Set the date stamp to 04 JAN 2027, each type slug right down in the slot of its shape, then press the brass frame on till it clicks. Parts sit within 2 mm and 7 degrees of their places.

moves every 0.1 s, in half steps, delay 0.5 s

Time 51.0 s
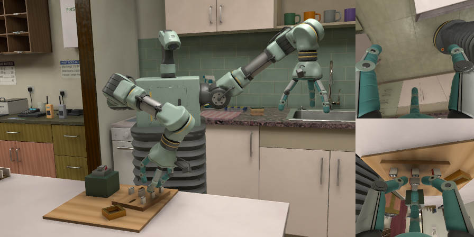C510 R475599531459588523419477446034t500475647i522513646m479512646e448524562 L605543551500600500400500506142t500582647i571459647m429459647e612486621

hold
R498502502
R496508501500502500500
R496518501
R496522501
R498520502
R498514502t500504500i497498500m503498500
Rt500508500i493496500m506496500
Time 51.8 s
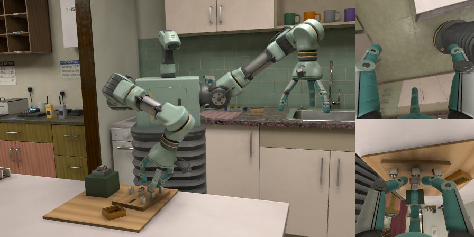C510 R475599531459588523419477446034t500475647i522513646m479512646e448525562 L605543551500600500400500506142t500582647i571459647m429459647e612486621

R497502504t500504499i496497499m504498499
R499500504t500503500i498499500m502499500
Rt500501500m503498500
Rt500499501i501500501
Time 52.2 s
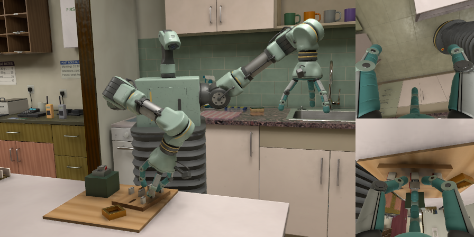C510 R474603530459588523419477446034t500475647i522513646m479512646e448528562 L605543551500600500400500506142t500582647i571459647m429459647e612486621

R500498502t500499500m503498500
Rt500503499i497498499m502499499
Rt500508497i492496496m505497497
R497498504
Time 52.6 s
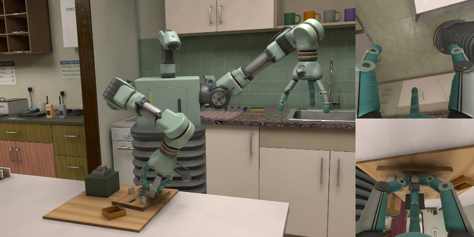C510 R474604530459588523419477446023t500480646i517510646m483510646e448528561 L605543551500600500400500506142t500582647i571459647m429459647e612486621

Rt500505498i494496497
Ri495494498
Ri496494498
hold
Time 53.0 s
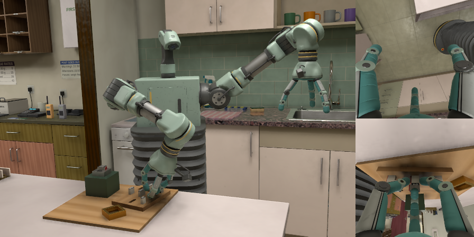C510 R475604530459588523419477446020t500481646i517510646m486508646e449528562 L605543551500600500400500506142t500582647i571459647m429459647e612486621

R497496504
R497490504
R495482505
R491470507
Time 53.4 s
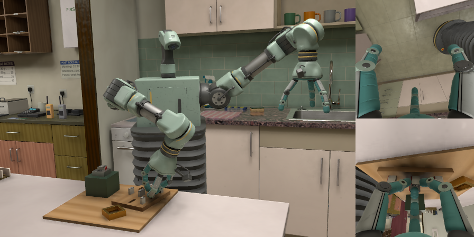C510 R475604530459588523419477446015t500483646i515511646m490506643e449528562 L605543551500600500400500506142t500582647i571459647m429459647e612486621

R484460510
R478452513500504500500
R469450515500510500500i496493497
R463452518500518500500
